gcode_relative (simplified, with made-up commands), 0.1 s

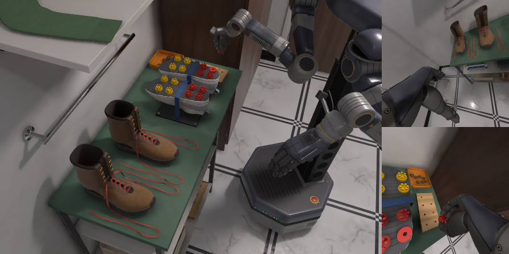R 389 -282 207, 0 0 -100, 15 -99 0, 16, tips 15 31 124, 23 61 125, 6 61 125, -10 42 56, -22 42 51. L 403 441 333, 0 0 -100, -100 0 0, 96, tips 15 12 123, 21 -106 124, 4 -106 125, -13 -107 122, -28 -104 102. Base. Camera 825 924 1144, -16 -63 -76, -97 23 1

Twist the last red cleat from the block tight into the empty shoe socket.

T1 G91 G1 X5.4 Y6.6 Z-0.4 A0.3 B-0.1 C9.3 S1.3
